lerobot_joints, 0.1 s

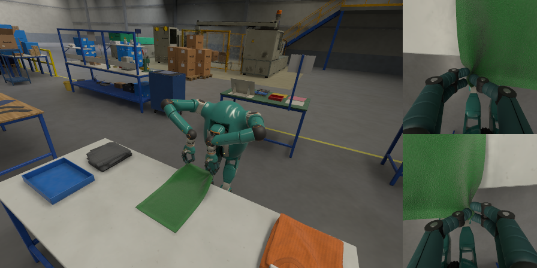R joints 110 46 -104 110 96 -68 172, 402 -99 86, -1 -11 -99, 1 -99 11, 0, tips 0 -5 141, 12 8 144, -12 8 145. L joints 104 48 -97 110 93 -73 172, 406 105 84, -1 11 -99, -1 -99 -11, 0, tips 0 7 142, 12 -8 145, -12 -11 145. Torso joints 469. Base. Camera 1377 558 909, -78 -44 -45, -52 86 5
{"right_j1.pos": 110.3, "right_j2.pos": 46.0, "right_j3.pos": -103.8, "right_j4.pos": 110.5, "right_j5.pos": 96.0, "right_j6.pos": -68.3, "right_j7.pos": 172.4, "right_grip.pos": 0, "right_thumb_x.pos": 0.0, "right_thumb_y.pos": -4.7, "right_thumb_z.pos": 141.0, "right_index_x.pos": 11.5, "right_index_y.pos": 8.4, "right_index_z.pos": 144.4, "right_middle_x.pos": -11.5, "right_middle_y.pos": 8.1, "right_middle_z.pos": 144.6, "left_j1.pos": 104.5, "left_j2.pos": 47.7, "left_j3.pos": -97.2, "left_j4.pos": 110.1, "left_j5.pos": 92.7, "left_j6.pos": -73.5, "left_j7.pos": 171.9, "left_grip.pos": 0, "left_thumb_x.pos": 0.0, "left_thumb_y.pos": 7.2, "left_thumb_z.pos": 141.8, "left_index_x.pos": 11.5, "left_index_y.pos": -8.3, "left_index_z.pos": 144.9, "left_middle_x.pos": -11.5, "left_middle_y.pos": -10.9, "left_middle_z.pos": 145.2, "t1.pos": 469.1, "forward.pos": 0.0, "left.pos": 0.0, "turn_left.pos": 0.0}

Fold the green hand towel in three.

{"right_j1.pos": 119.3, "right_j2.pos": 44.1, "right_j3.pos": -113.6, "right_j4.pos": 113.0, "right_j5.pos": 102.3, "right_j6.pos": -60.5, "right_j7.pos": 172.4, "right_grip.pos": 0, "right_thumb_x.pos": 0.0, "right_thumb_y.pos": 14.3, "right_thumb_z.pos": 129.6, "right_index_x.pos": 11.5, "right_index_y.pos": -10.2, "right_index_z.pos": 135.0, "right_middle_x.pos": -11.5, "right_middle_y.pos": -10.3, "right_middle_z.pos": 135.3, "left_j1.pos": 116.2, "left_j2.pos": 45.8, "left_j3.pos": -110.3, "left_j4.pos": 112.5, "left_j5.pos": 100.7, "left_j6.pos": -63.0, "left_j7.pos": 171.9, "left_grip.pos": 0, "left_thumb_x.pos": 0.0, "left_thumb_y.pos": -13.9, "left_thumb_z.pos": 129.4, "left_index_x.pos": 11.5, "left_index_y.pos": 11.5, "left_index_z.pos": 134.8, "left_middle_x.pos": -11.5, "left_middle_y.pos": 10.0, "left_middle_z.pos": 135.0, "t1.pos": 469.7, "forward.pos": 0.2, "left.pos": 0.0, "turn_left.pos": 0.0}
